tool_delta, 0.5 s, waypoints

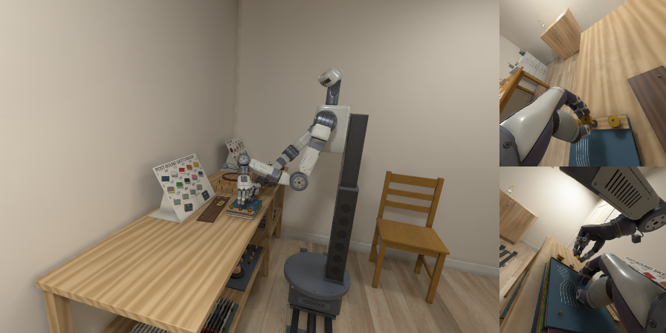R 25 541 1330, -32 74 -58, -36 -67 -65, 9, tips 15 38 122, 24 61 125, 7 61 125, -10 40 66, -21 39 59. L -21 503 1216, 0 100 0, -12 0 99, 16, tips 15 -30 125, 24 -61 126, 7 -60 125, -10 -43 56, -22 -42 51. Base. Camera 590, 1 25 97, 100 -5 0

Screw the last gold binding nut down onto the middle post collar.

R497488509502499500533t499467504i500500500m500500500r500500500l500500500 L500500524500500500485t502484496i498511496m500504498r500500500l501501501 B500500500
